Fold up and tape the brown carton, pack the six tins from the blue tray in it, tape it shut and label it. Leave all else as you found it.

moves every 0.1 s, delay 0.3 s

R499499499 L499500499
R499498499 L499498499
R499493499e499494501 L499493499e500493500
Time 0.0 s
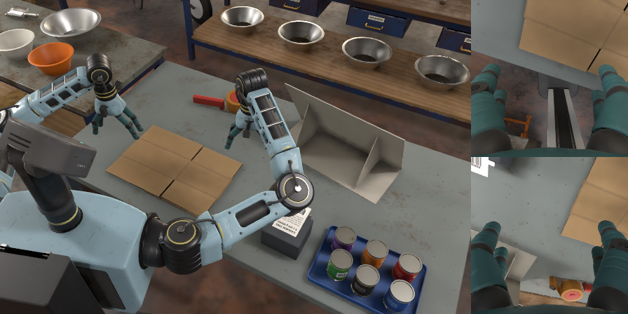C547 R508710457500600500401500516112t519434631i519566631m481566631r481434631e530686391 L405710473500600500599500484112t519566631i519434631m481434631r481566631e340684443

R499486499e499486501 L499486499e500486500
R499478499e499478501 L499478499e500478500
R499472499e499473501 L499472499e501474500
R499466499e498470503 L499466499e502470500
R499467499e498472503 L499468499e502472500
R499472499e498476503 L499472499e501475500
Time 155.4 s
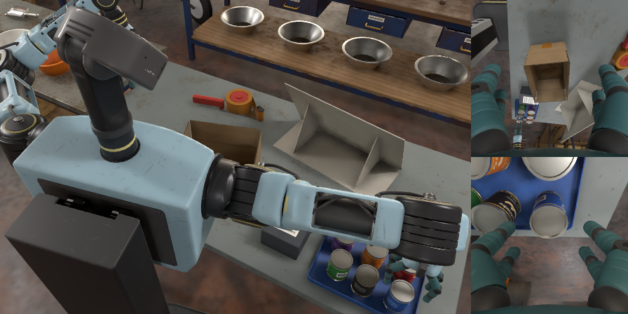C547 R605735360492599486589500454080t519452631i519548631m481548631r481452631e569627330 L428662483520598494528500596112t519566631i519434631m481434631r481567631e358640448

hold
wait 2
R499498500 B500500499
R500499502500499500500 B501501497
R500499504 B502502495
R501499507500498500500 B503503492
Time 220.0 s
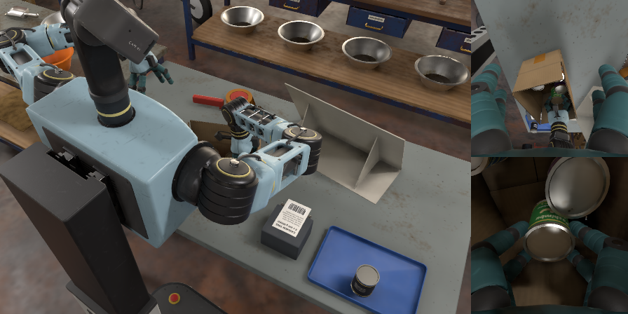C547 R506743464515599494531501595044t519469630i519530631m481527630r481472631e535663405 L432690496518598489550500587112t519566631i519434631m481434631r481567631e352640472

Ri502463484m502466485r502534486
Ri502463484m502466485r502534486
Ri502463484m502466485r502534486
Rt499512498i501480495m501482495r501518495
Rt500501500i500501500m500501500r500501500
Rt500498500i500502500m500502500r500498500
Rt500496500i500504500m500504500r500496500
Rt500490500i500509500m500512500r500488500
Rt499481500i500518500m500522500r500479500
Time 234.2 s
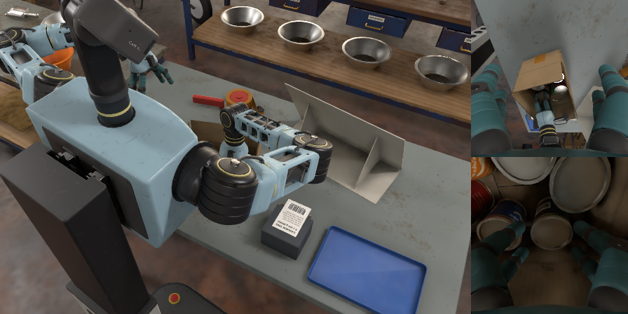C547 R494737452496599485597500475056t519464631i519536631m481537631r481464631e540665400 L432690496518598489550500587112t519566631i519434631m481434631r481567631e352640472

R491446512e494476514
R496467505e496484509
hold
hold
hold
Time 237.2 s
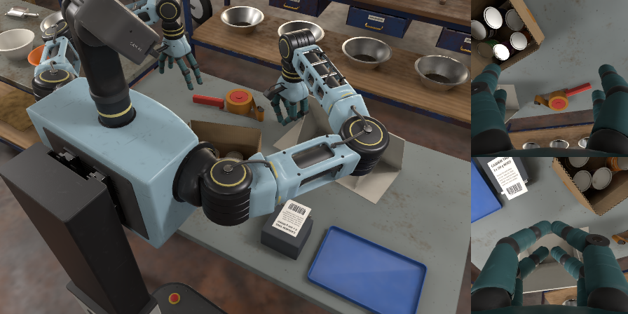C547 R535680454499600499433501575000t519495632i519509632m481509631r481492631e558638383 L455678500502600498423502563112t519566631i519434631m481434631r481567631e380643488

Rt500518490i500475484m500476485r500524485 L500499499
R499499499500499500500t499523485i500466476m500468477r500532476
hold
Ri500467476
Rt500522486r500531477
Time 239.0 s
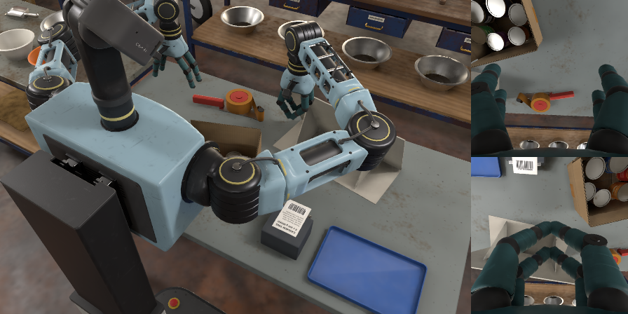C547 R537677457500600500409500542000t519497630i519506631m481505630r481496630e562636384 L450677496500600499409500542112t519566631i519434631m481434631r481567631e381641481

B490471552
B493480536
B496491517
hold
hold
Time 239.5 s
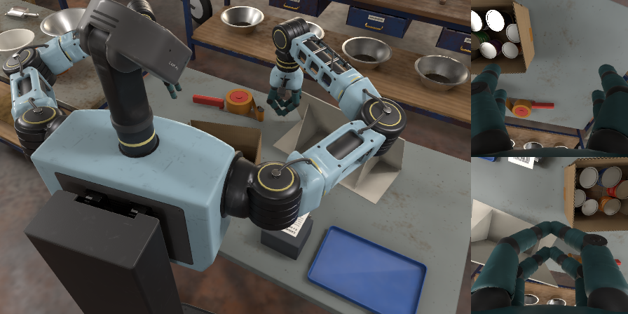C547 R530677460500600500402500521000t519497630i519506631m481505630r481496630e569636396 L437676481500600500402500522112t519566631i519434631m481434631r481567631e371642451

hold
hold
hold
hold
hold
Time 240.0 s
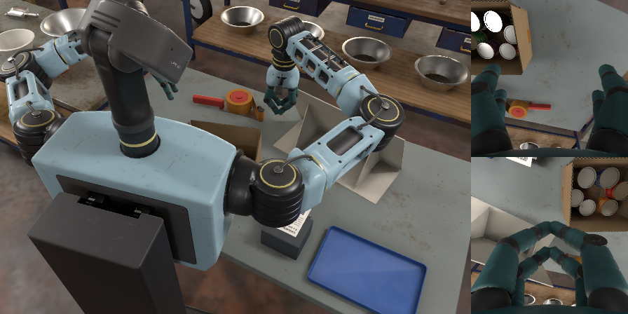C547 R528677461500600500402500520000t519497630i519506631m481505630r481496630e569636398 L435677480500600500402500520112t519566631i519434631m481434631r481567631e370642446

hold
hold
R500503499e499504501 L500503499e502504501
R500509498e499510501 L500509498e502510501
R500518498e499518501 L500517498e501518501
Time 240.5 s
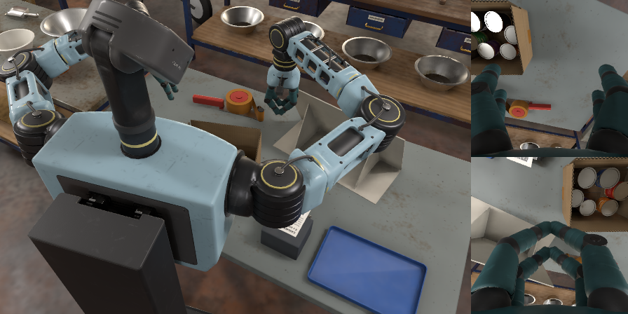C547 R529677461500600500402500520000t519497630i519506631m481505630r481496630e569636398 L435677480500600500402500520112t519566631i519434631m481434631r481567631e370642446

R500525499e499525501 L500525499e500525500
R500532499e499529501 L500532499e500529500
R500532499e499530501 L500532499e500529500
R500531498e500530501 L500531499e501530500
R500524498e499525501 L500524499e501525501
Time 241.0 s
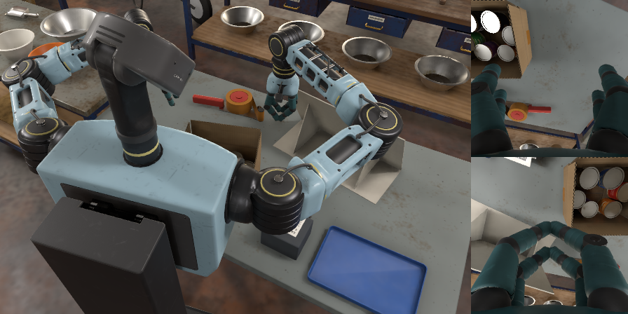C547 R529684461500600500402500520000t519497630i519506631m481505630r481496630e569641398 L436683480500600500402500520112t519566631i519434631m481434631r481567631e370647446

R500523498e499525501 L500524498e501525501
R500524499e499526501 L499524498e501526501
R500527499e499528501 L500526499e501528501
R500528499e499529501 L500527499e502529501
R500526499e499528501 L500526499e502528501
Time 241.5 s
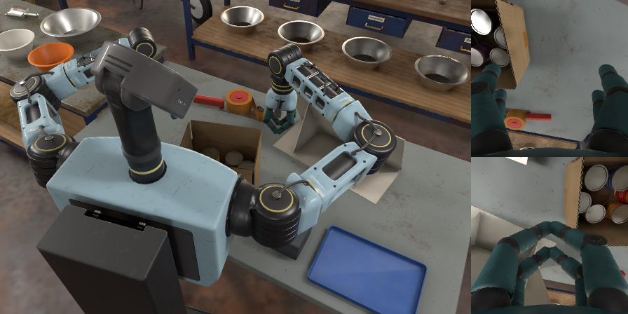C547 R529696461500600500402500520000t519497630i519506631m481505630r481496630e570653397 L436696480500600500402500520112t519566631i519434631m481434631r481567631e369658446

R500521499e499525502 L500521499e502525501
R500513499e498517502 L500513499e501517501
Le501508501
hold
hold
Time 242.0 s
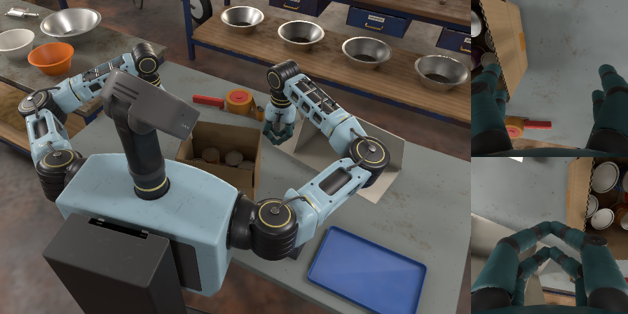C547 R529707461500600500402500520000t519497630i519506631m481505630r481496630e570665397 L436707480500600500402500520112t519566631i519434631m481434631r481567631e370670446

hold
hold
R498510500 L498510499
R497521501500499500500 L496521500500499500500
R495529502 L494530500
R495530502 L496531500
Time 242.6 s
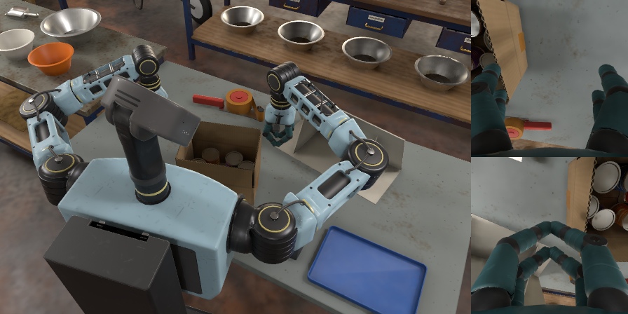C547 R529708461500600500402500520000t519497630i519506631m481505630r481496630e569667398 L436708480500600500402500520112t519566631i519434631m481434631r481567631e370672446

R491526502 L501527498
R486520502 L510520496
R474511504 L521513494
R464506506 L530507493
R457507508 L534508492
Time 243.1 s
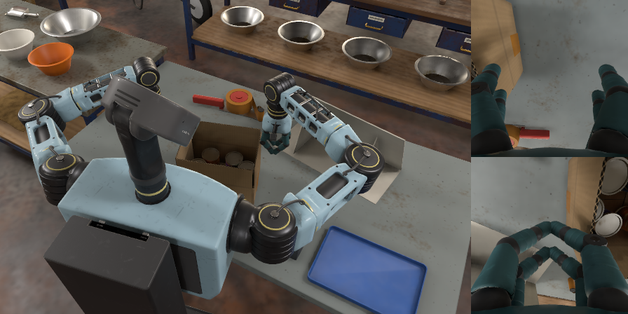C547 R527719462500600500402500519000t519497630i519506631m481505630r481496630e569672399 L434719480500600499402500519112t519566631i519434631m481434631r481567631e368676445

R457512508 L535513492
R462520507 L532520492i500498499m500496498
R469526506e479508515 L528525493m500495498
R477531504 L521529494i500497499m500493497
R484532502 L515531495m500492497
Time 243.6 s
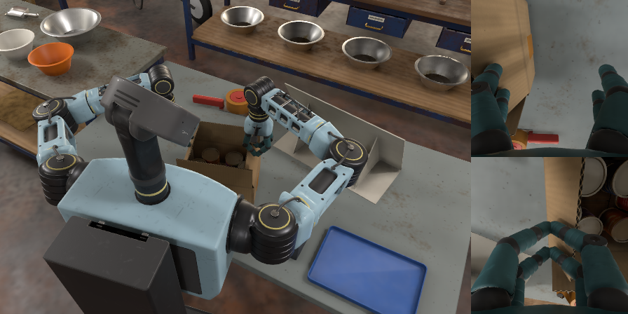C547 R512723465500600500402500519000t519497630i519506631m481505630r481496630e560674406 L445723478500600500402500519112t519566631i519436632m481438633r481567631e376679449

R492526501 L508527497i500499500m500491496
R497519500 L503521498
R500511499 L500513499i500501500m500495498
R501507499 L499509499
Lm500499500
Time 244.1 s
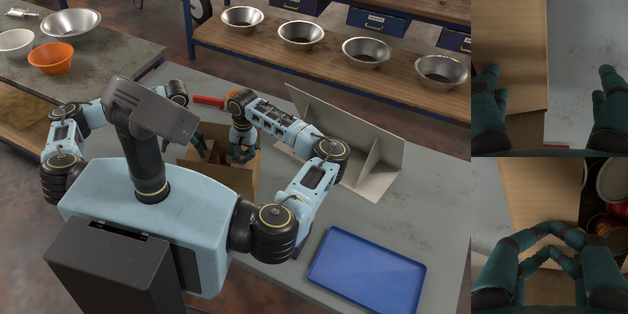C547 R502735467500600499402501519000t519497630i519506630m481505630r481496630e554679410 L454735476500600499402500519112t519566631i519433631m481434631r481567631e383684450

R501500499 L499499499i500502501m500501500
R502489498 L500480499m500502501
R503477498 L500459499i500503502m500503501
R504468498 L502443499m500503502
R505465498 L506440498m500503501
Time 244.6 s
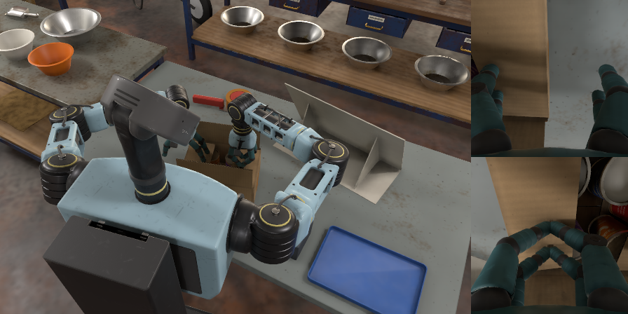C547 R502738467500600500402500519000t519497630i519506631m481505630r481496630e554680410 L454739476500600499402500519112t519566631i519432630m481429629r481567631e382685450

R507468496 L522452498i500499500m500502501e525480510
R508472494500501500500 L539468499e540484511
R510476493500508503500 L554484499e553490510
R512478493501516507500 L561494498e560491507
R512478493501523510500 L563498497
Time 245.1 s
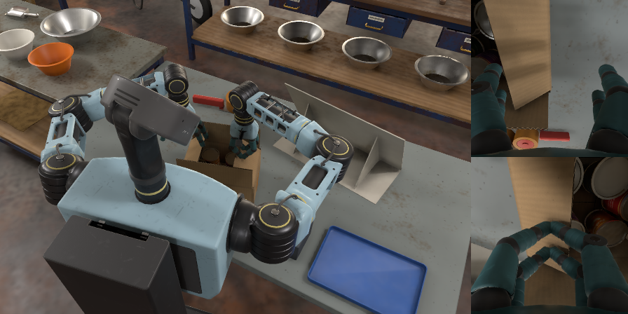C547 R504726467500600500402500519000t519497630i519506631m481505630r481496630e555675410 L456719476500600500402500519112t519566631i519435632m481433631r481567631e385678452

R511478492500527512500 L559499497
R510478492499528513500 L541499497
R510478491498529513500 L521500498
R509480490496529513500e518499481
R507482486495529513500e518497480
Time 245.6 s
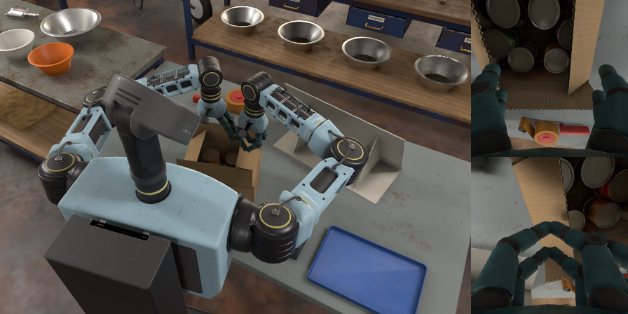C547 R508717464492600502408492537000t519497630i519506631m481505630r481496630e562673405 L479715476499600499402499519112t519566631i519434631m481434631r481567631e410674455

R505486482494528514500e518501478
R504490479494528514500e519504474
R503495476492527514500
R501498475491527514500
R498501474490526515500
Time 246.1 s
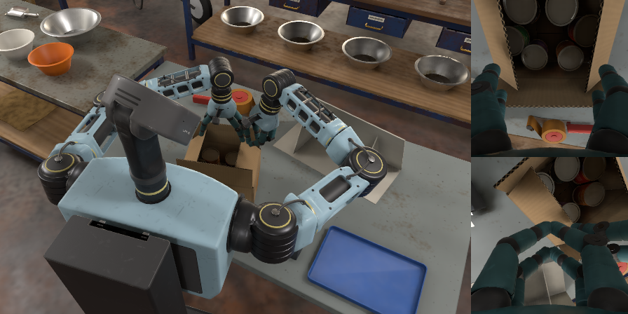C547 R512708459472596506439478576000t519497630i519506631m481505630r481496630e571673396 L487715476500600499402500519112t519566631i519434631m481434631r481567631e415674455

R498502474490526515500
R498502475489526515500
R498502475488525515500
R498502474486525516500
R498502476486523515500
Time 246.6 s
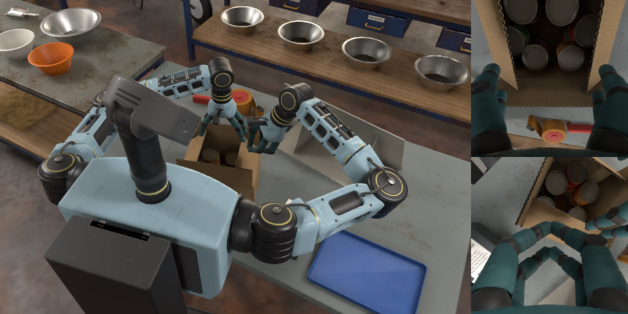C547 R512707449455589509479480596000t519497630i519506631m481505630r481496630e579676383 L487715476500600499402500519112t519566631i519434631m481434631r481567631e415674455

R498502483490516511500
R498501491
hold
hold
hold
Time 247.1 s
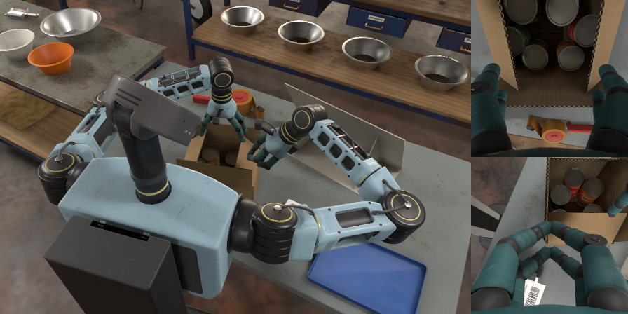C547 R512708439441580512517498598000t519497630i519506631m481505630r481496630e583677368 L487715476500600500402500519112t519566631i519434631m481434631r481567631e415674455

hold
hold
R498499499 L498499499
R497499500
L497499500
hold
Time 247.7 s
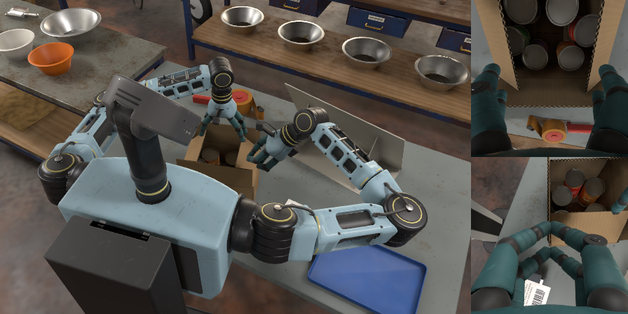C547 R511708438440579512519500598000t519497630i519506631m481505630r481496630e584677367 L487715476500600500402500519112t519566631i519434631m481434631r481567631e415674454

hold
hold
R498505490 L499519499
R497510482 L499538500
R496514475 L498552500
R496515476 L498551499
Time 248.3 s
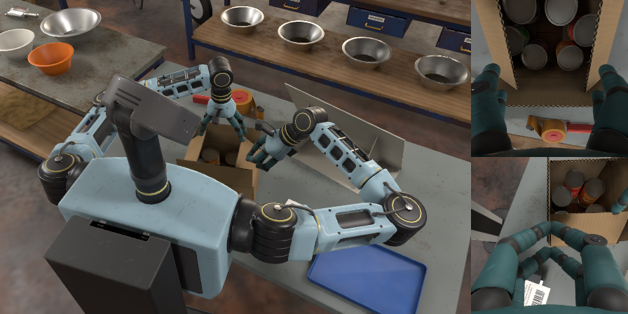C547 R511708439440579512519500598000t519497630i519506631m481505630r481496630e583677368 L486715476500600500402500519112t519566631i519434631m481434631r481567631e414674455

R497519481 L498542499r500499500
R497523488 L498532499i500501500
R498523495 L499519500
R499519500
R501512505 Li500500499
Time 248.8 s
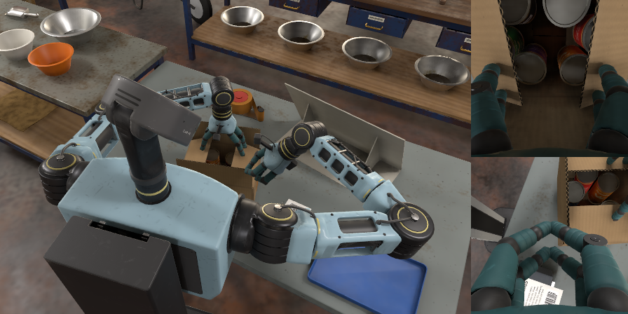C547 R510714430440579512519499598000t519497630i519506631m481505630r481496630e585676360 L486733476499600499402499519112t519566631i519433631m481434631r481567631e414682453

R501506509
R502502514
R502501518
R503502521
R504504524e496504520 Lr500501500
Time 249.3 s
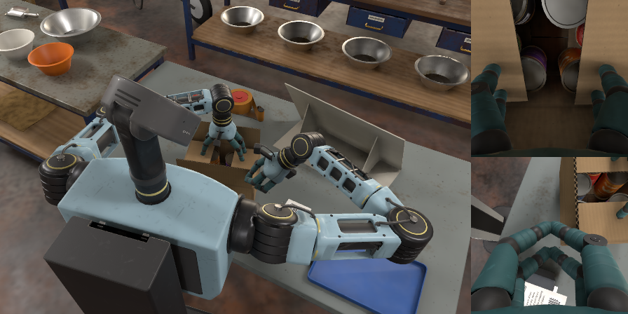C547 R510721430440579512519500598000t519497630i519506631m481505630r481496630e584679360 L486737476500600500402500519112t519566631i519434631m481434631r481565631e414684453

R504508525
R504511526
R504515524 Li500499501
R503517522 Lt499499500
R503518518
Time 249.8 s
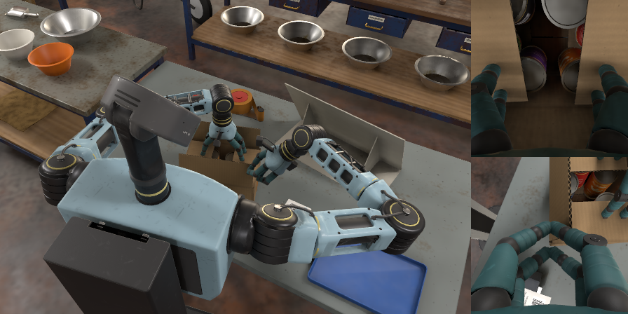C547 R512722439439579512518500598000t519497630i519506631m481505630r481496630e583681367 L486737476500600500402500519112t519566631i519434631m481434631r481565631e414684453

R502519515
R501520512 Lr500502499
R501520509
R501520507 Li500500499
R500520505 Lm500499500
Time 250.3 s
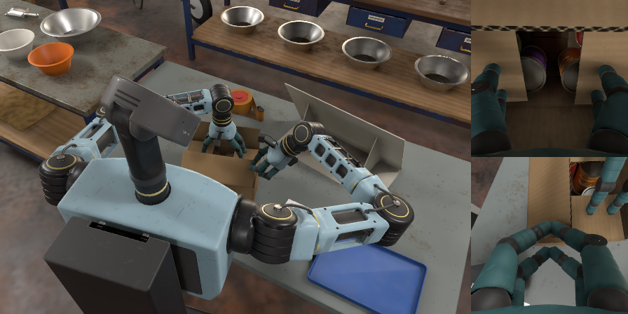C547 R514729448439579512518499598000t519497630i519506631m481505630r481496630e581684373 L486737476500600500402500519112t518566631i519434632m481434631r481565632e414684453

R500519503 Lt501500500
R499517501 L498499499
R499512500 L494487494
L489474486
L480474473e475493504
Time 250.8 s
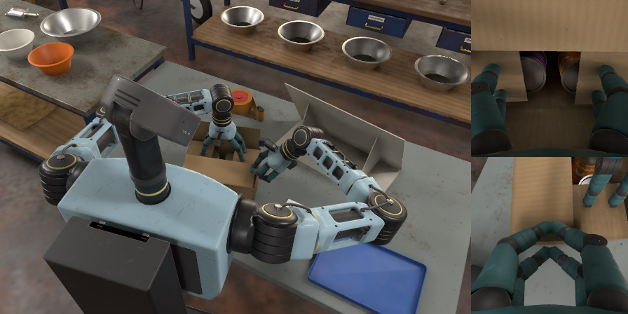C547 R514737452439579512519500598000t519497630i519506631m481505630r481496630e579688376 L486737476500600500402500519112t518566631i519434631m481434631r481566631e414684453

L472484463m500501500r500499500e467497503
L467496457
L468503458
L477512470
R500501501 L487519484
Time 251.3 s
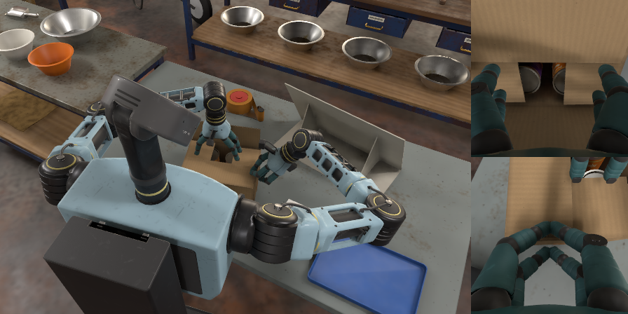C547 R514739452439578512519499598000t519497630i519506630m481505630r481496630e579688376 L481730469500600500402500519112t519566631i519434631m481433631r481567631e406682454

R507491513 L495517494
R513479527
R512463533e492488527
R506453530e493483526 L499502499
R499446524
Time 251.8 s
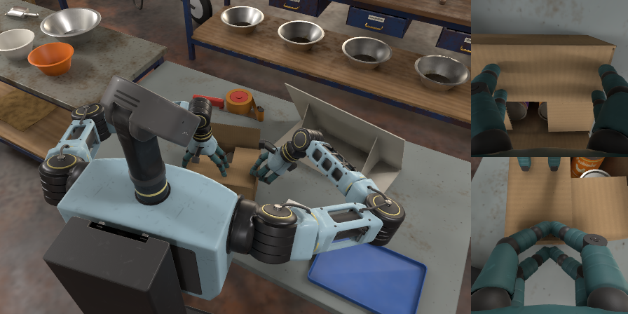C547 R515738453439579512519499598000t519497630i519506630m481505630r481496630e578689376 L472735457500600500402500519112t519566631i519434631m481434631r481566631e396686453

R496446523
R498456531
R502469541 Lt499500500i500500501r500500501
R508484550
R511496553 Li500501501
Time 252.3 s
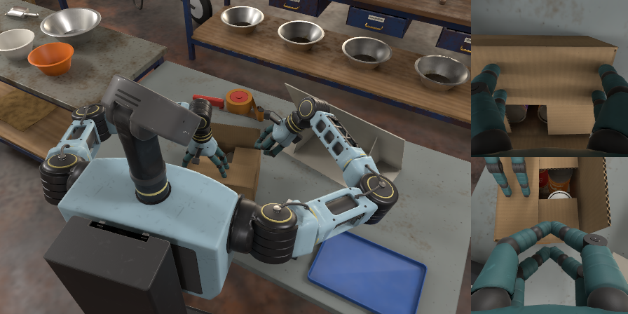C547 R518719466440579512519500598000t519497630i519506631m481505630r481496630e575682387 L472736457500600500402500519112t519566631i519434631m481434631r481566631e396686453

R510513545
R507527533 Lt500501500
R504530516 Li500501500
R501523503
R499513494
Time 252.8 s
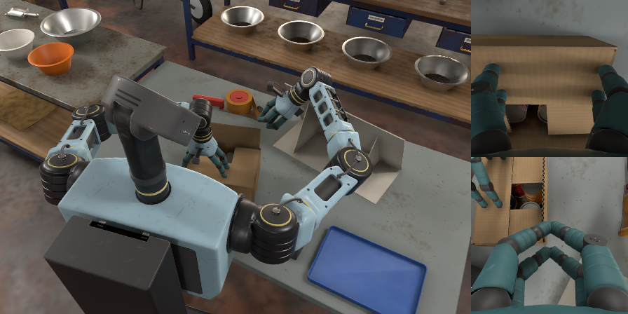C547 R521712486439579511518501598000t519497630i519506631m481505630r481496630e562678404 L472736457500600500402500519112t518566631i519434631m481434631r481566631e396686453

R498506489e510502491 Lt500500501
R497502484
R496502481
R495503477 Lt501499500r500500499
R494505476
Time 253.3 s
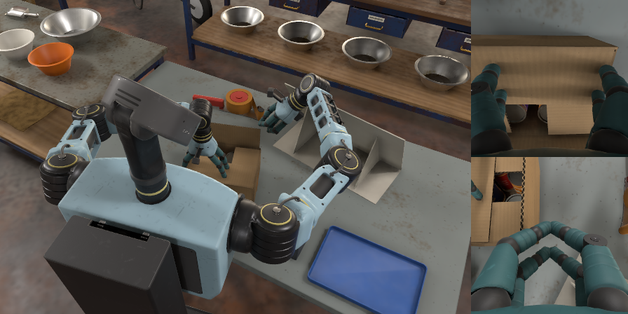C547 R521721489440579512519500598000t519497630i519506631m481505630r481496630e560681406 L472736457500600500402500519112t518567631i519434631m481434631r481566632e396686453

R494508474
R493511474
R493515476 Lr500499500
R494517478
R494519481
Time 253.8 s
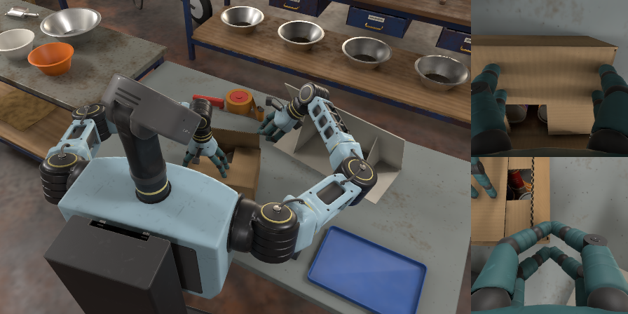C547 R520722480440579512519499598000t519497630i519507631m481505630r481496630e567683398 L472736457500600500402500519112t519567631i519434631m481434631r481566631e396686453

R495519484 Lt500498499i500501500
R496520487
R497520489 Lr500500501
R497521492
R498520494 Lt500500501
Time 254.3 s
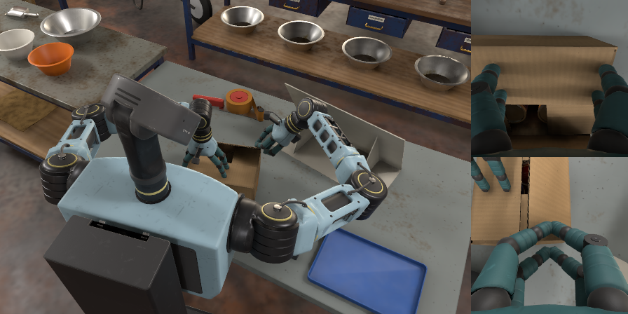C547 R518729471440579512519499598000t519498630i519507631m481505630r481496630e572686390 L472736457500600500402500519112t519566631i519434631m481434631r481566630e396686453

R498519496 Lt500501501
R499517498
R499513499 L499501500m500501501
R499507500 L499500500i500501501
R500496501e500495504 L499494499
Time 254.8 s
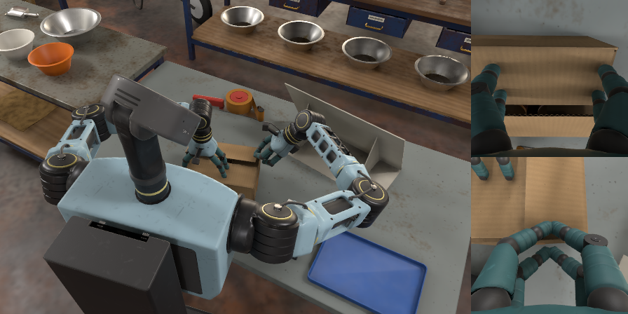C547 R517736468439579512519499598000t519497630i519507631m481505630r481496630e572689388 L472736457500600500402500519112t519565631i519434631m481434631r481566631e396686453

R500488502 L499486498r500499500
R500481504 L499480496
R501478507 L498478493i500499500
R501477509 L497478490m500501500
R502475511 L496478488
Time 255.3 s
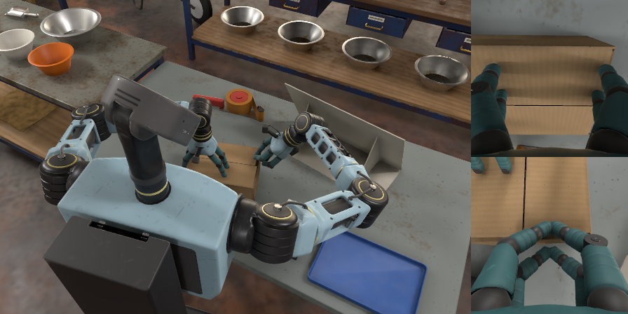C547 R517737468439579512519500598000t519497630i519506631m481505630r481496630e572689388 L472734457500600500402500519112t519566631i519435631m481434632r481566631e396686453

R501471510 L496479484
R501465508 L496477481r500501500e502490502
R500456504 L496465481m500499500e501474504
R500451501 L496454485e501458505
R499462499 L497461491e500461504
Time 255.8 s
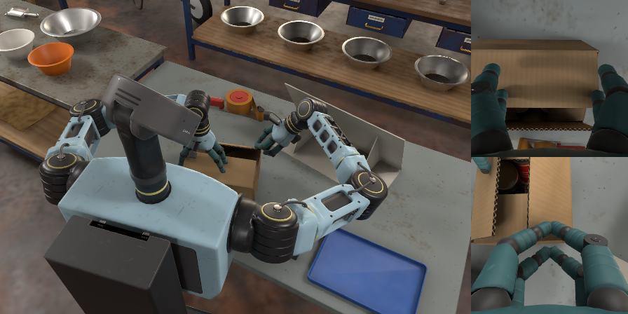C547 R518727472440579512519500598000t519497630i519507631m481505630r481496630e571685391 L471725453500600500402500519112t519566631i519433631m481435632r481565631e396682454

L498478495
hold
hold
hold
R509503498507489495500t500521487i500467477r500530478 L501500503502506497500t500495500i500506500m500505500r500495500
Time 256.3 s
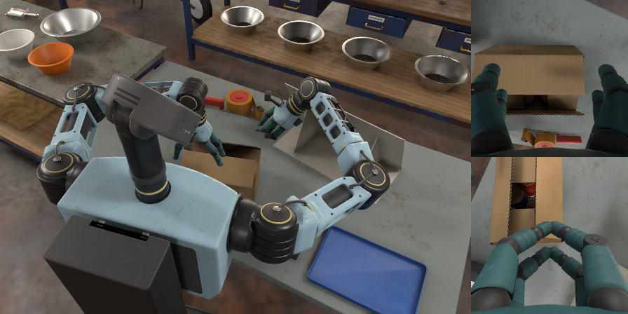C547 R518711473440579512519500598000t519497630i519507631m481505630r481496630e572679393 L470711447500600500402500519112t519566631i519433631m481434632r481567631e396670455

R518505497514478490500t500511493i500478486m500480487r500519487 L502500506503512493500
R525508497519470487500t500491499i500502497m500503497r500496497 L503499510505517490500
R527509497519467486500t500479501i500519500m500521501r500479501 L502499511505519490500t500496499i500503499m500503499r500496499
R527509497518466486500i500522501m500522501r500478501 L502499511506519490500t500496500i500504500m500503500r500496500
R527509497518466486500t500483501m500519502r500481502e501496500 L502500510507519490500t500496500i500504500m500504500r500495500
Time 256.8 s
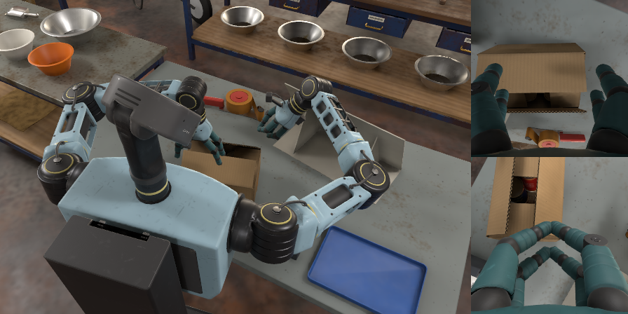C547 R521712473442581511508492599000t519497630i519507631m481505630r481495630e572679393 L471710448503600501403502525108t519562631i519438632m481437632r481563631e395670455

R527508497517465486500e501494500 L502500510507518490500t500499500i500501500m500501500r500498500
R527509497516464486500 L503500510508518491500t500494501i500509502m500509502r500491502
R526508497515464486500 L503499511509518491500t500499500i500501500m500502500r500499500
R527509497513464487500 L503499510509518491500t500495501i500507501m500507501r500492501
R527509497512463487500 L502499510509518491500t500502500i500498499m500498499r500502499
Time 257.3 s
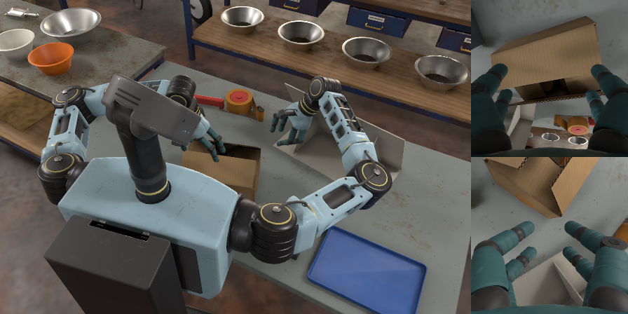C547 R534716472454588509456469584037t519474631i519526631m481526631r481474631e573678392 L473710453519598507415513552098t519557631i519443631m481442632r481557631e388672454

R527509497511462487500 L502500510510517492500m500498499
R526509497510462487500 L502500511511517492500t500503499
R527509497510462487500 L503500511511517492500
R527509497508462488500 L502499511512517492500
R527509497507461488500e500495500 L503500510512516492500
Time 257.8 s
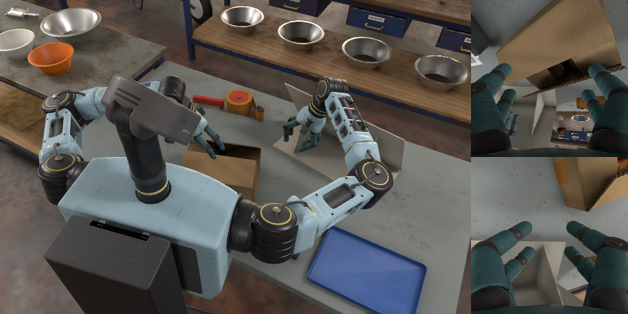C547 R546720471468594506414468540040t519472631i519528631m481528631r481472631e573677392 L474710459534593513434514574093t519555632i519446632m481445632r481554632e381674451

R527509497506461488500 L502500510513516492500
R527508496505461488500 L502500510512515493500
R527508497504461489500 L501499506509510495500
R527509496502460489500
R527509497501460489500 L500499500
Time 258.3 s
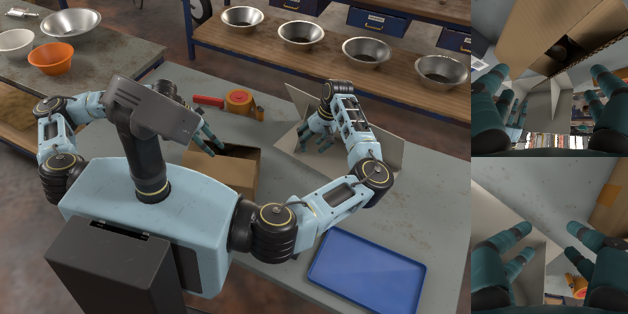C547 R558725470482598503403483482040t519472631i519528631m481528631r481472631e573676392 L476710464548586518457505590095t519556631i519445631m481444631r481555631e375677449

R525508497500462490500
R517506498500474493500
R508502498500486496500
hold
hold
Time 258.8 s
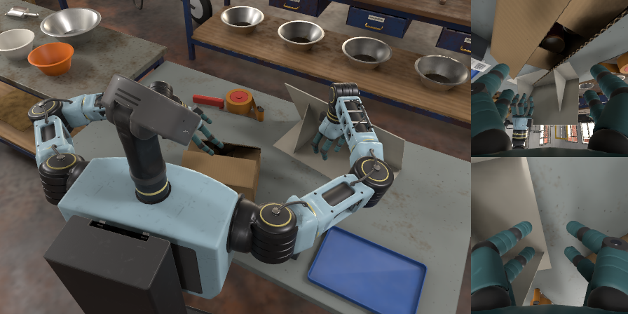C547 R571729469496600500429498430040t519472631i519528631m481528631r481472631e573676392 L477710466553582520465500594095t519556631i519445631m481444631r481555631e372678447

hold
B500501501
B500509507
L499500499 B499523520
B498539533
